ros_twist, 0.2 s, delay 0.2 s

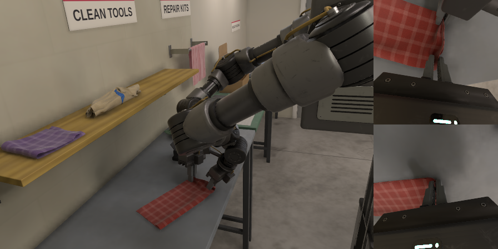R 516 -99 14, 4 11 -99, -35 -93 -11, 4. L 425 -71 17, 49 -13 -86, -33 -94 -5, 10. Base. Camera 128 759 637, 38 -84 -38, -92 -38 -8

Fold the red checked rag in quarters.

right_twist: {linear: {x: -0.001, y: 0.004, z: 0.000}, angular: {x: 0.00, y: 0.00, z: 0.00}}
right_gripper: {position: 0.000}
left_twist: {linear: {x: 0.000, y: 0.000, z: 0.000}, angular: {x: 0.00, y: 0.00, z: 0.00}}
left_gripper: {position: 0.006}
cmd_vel: {linear: {x: 0.000, y: 0.000}, angular: {z: 0.00}}
